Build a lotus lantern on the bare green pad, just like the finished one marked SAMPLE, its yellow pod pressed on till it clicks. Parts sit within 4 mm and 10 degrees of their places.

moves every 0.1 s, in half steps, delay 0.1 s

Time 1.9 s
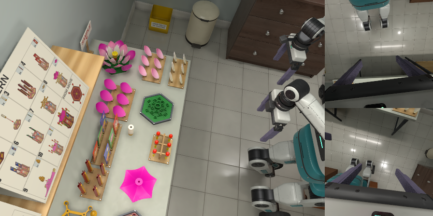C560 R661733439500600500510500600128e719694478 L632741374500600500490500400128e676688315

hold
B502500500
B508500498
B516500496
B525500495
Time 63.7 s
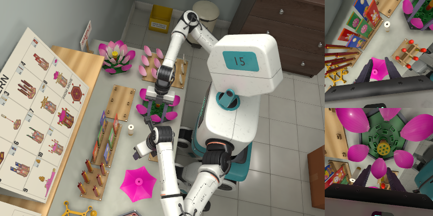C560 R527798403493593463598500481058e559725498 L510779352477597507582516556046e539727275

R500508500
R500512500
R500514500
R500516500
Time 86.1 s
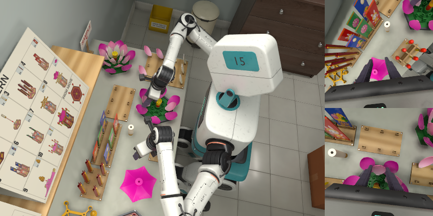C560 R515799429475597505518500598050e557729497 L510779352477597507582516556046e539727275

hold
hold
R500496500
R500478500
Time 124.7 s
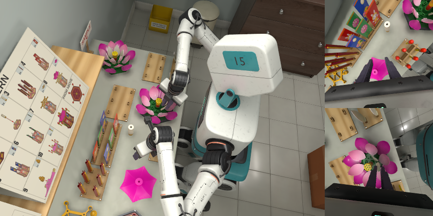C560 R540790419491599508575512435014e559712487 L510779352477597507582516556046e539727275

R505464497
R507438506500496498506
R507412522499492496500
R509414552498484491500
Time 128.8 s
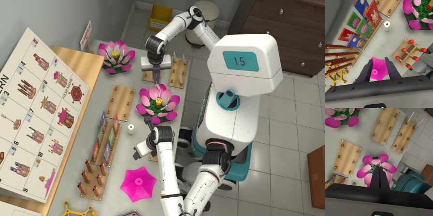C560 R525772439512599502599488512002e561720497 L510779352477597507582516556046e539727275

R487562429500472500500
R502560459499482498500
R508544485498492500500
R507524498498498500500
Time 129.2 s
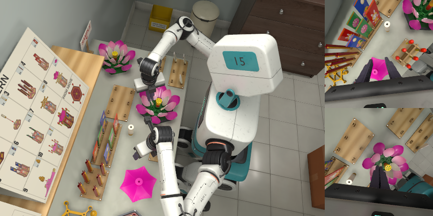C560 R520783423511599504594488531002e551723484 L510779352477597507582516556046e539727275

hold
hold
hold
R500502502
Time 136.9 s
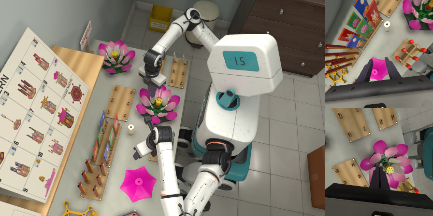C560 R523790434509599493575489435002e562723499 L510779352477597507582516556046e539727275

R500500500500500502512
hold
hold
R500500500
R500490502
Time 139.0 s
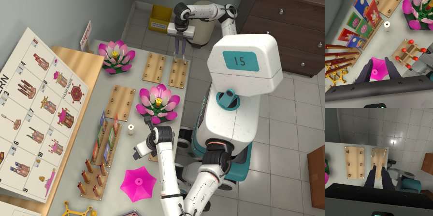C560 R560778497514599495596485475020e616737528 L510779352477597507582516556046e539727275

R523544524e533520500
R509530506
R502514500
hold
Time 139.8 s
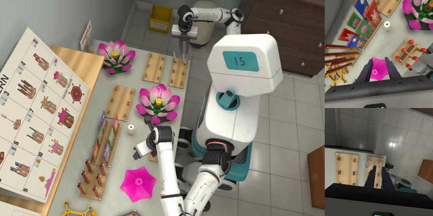C560 R567787504516599497597484481020e625742528 L510779352477597507582516556046e539727275

R504528499
R504528499
R504522499
R502514499500500500480
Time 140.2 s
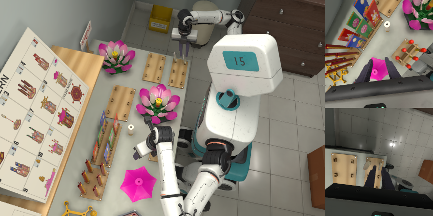C560 R568793504516599497597483481020e626744528 L510779352477597507582516556046e539727275

hold
R500502500
hold
hold
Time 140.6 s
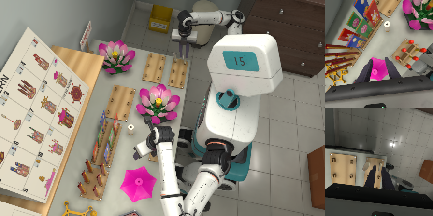C560 R568795504516599497597483481015e627744528 L510779352477597507582516556046e539727275

hold
R500498500
R500484500
R497464497500502500500
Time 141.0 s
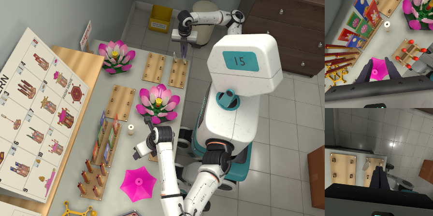C560 R568794504516599497597483481002e627744528 L510779352477597507582516556046e539727275

R488442482502512500500
R478426465503524503500
R465430435503542503500
R453446409503560503500e436442492
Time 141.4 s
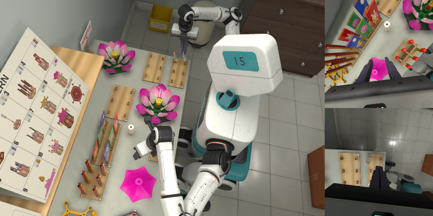C560 R564781498514599497594486468002e622740528 L510779352477597507582516556046e539727275

R446462395503570505500
R445472391503574505500
R445480391501574504500
R443482391499574506500e433442464
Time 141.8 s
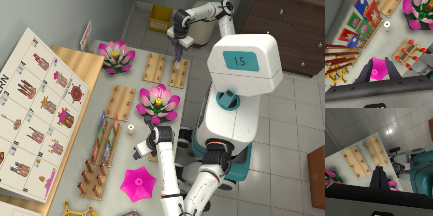C560 R553773476509599495565490425002e606727525 L510779352477597507582516556046e539727275

R444484389499574506500e435440456
R444492389497576503500e432444450
R445510393495572503500e437454449
R451530403495566503500
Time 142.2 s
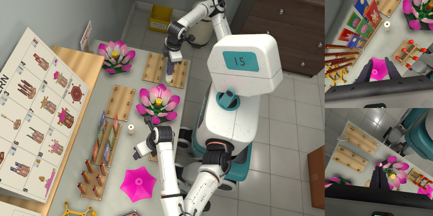C560 R541770452503600491515491402002e590714515 L510779352477597507582516556046e539727275

R461554426495550503500
R473572452495532503500
R487566478498518501500
R496546493
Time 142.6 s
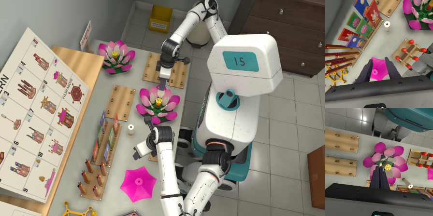C560 R534782438499599489483489402002e579710507 L510779352477597507582516556046e539727275

R498522500
R500508500
hold
hold
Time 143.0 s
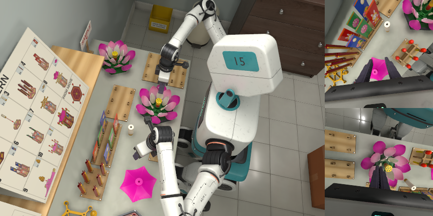C560 R534787437498599489481489402002e577712507 L510779352477597507582516556046e539727275

R500502502
R500504502
R500508500
R500512500
R500514500
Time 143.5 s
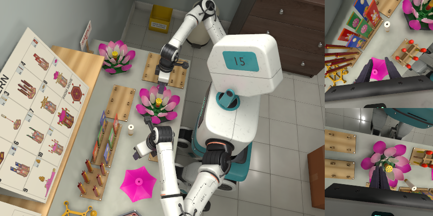C560 R533787437498599489481489402002e577713507 L510779352477597507582516556046e539727275

R500516500
hold
hold
hold
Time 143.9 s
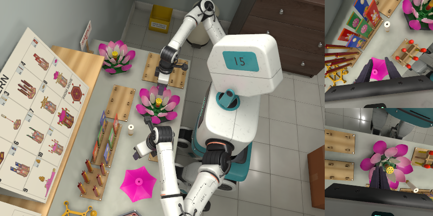C560 R533790437498599489481489402002e576714507 L510779352477597507582516556046e539727275

R500500500500500500512
hold
hold
hold
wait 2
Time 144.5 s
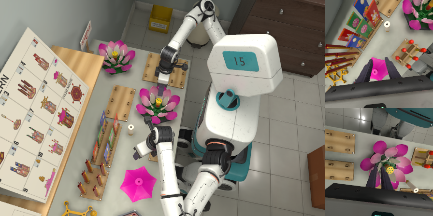C560 R533790437498599489481489402014e576714507 L510779352477597507582516556046e539727275

R501488502
R501466504
R504450517500492500500e523484506
R508444539502478500500
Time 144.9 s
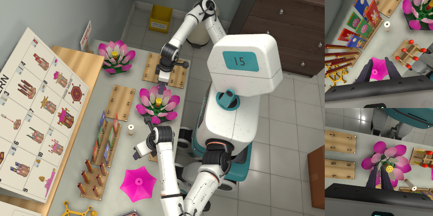C560 R534785438498599489482489402014e577713507 L510779352477597507582516556046e539727275

R518456569502460499506
R527480598502438499500
R530498617502424499500
R532506624503418497500e564546547
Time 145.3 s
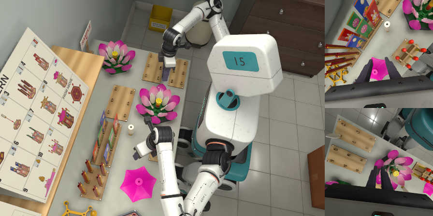C560 R538778455502599490519490402019e587716515 L510779352477597507582516556046e539727275

R534510624501418496500
R534510624499418496500
R534510626499416496500
R532508626499416496500
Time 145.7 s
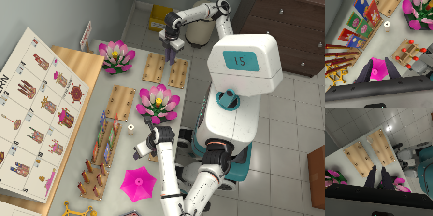C560 R546780482509599492572488432020e601727524 L510779352477597507582516556046e539727275

R531512613498426493500
R526518591498440493500e533522508
R519524563499458496500e528512505
R513532530500480498500
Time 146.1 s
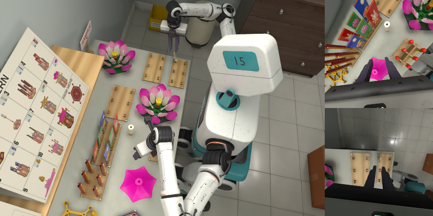C560 R552783505515599495596484476020e611734527 L510779352477597507582516556046e539727275

R506528510
R501514502502498500500
hold
hold
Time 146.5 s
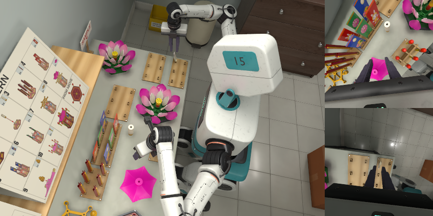C560 R553787507516599497597484482020e614736528 L510779352477597507582516556046e539727275

hold
R500512498
R502522499
R504528499
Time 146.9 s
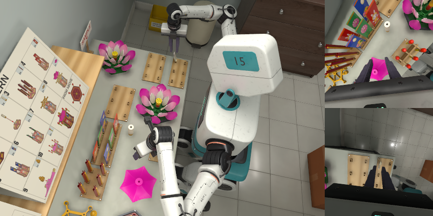C560 R553789507516599497597484482020e614737528 L510779352477597507582516556046e539727275

R504528499
R502522499
R502514499500500500480
R502506500
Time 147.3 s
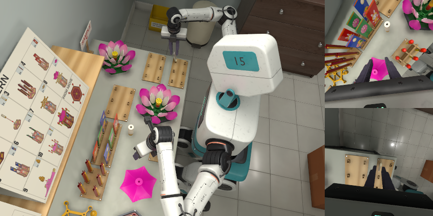C560 R554794507516599497597484482020e615739528 L510779352477597507582516556046e539727275

R500502500
hold
R500498500
R500482500
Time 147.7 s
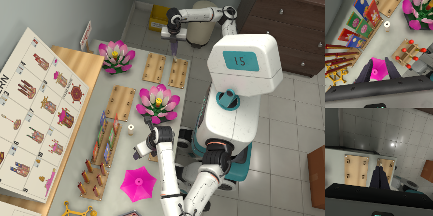C560 R554794507516599497597484481002e615739528 L510779352477597507582516556046e539727275

R497460497
R490432481500492502500
R487412462500480502500
R480414433498466501500
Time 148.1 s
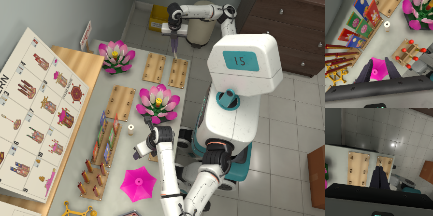C560 R553783504515599497598485486002e613736528 L510779352477597507582516556046e539727275

R472428406497454503500e439444478
R469448389497446503500e438432470
R469462380497442505500e433436462
R469472379497440505500e427446456
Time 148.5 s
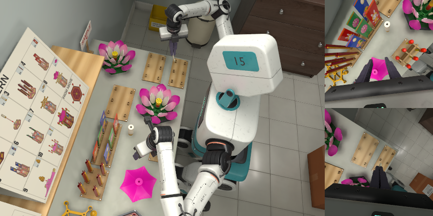C560 R547769483513599502597487522002e601724523 L510779352477597507582516556046e539727275

R469480379497440503500e420454449
R468482376497438503500e416460439
R466482376497438503500e417464429
R466482376498440501500e418468419
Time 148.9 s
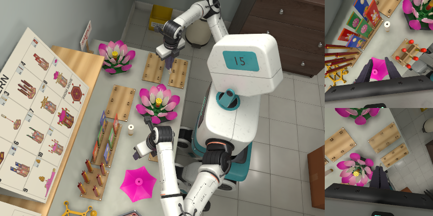C560 R540764456509599506577490563002e583713511 L510779352477597507582516556046e539727275

R466484376500440502500e420474409
R466492376500438502500e424482402
R469504380500440500500e432492402
R474532400500450500500
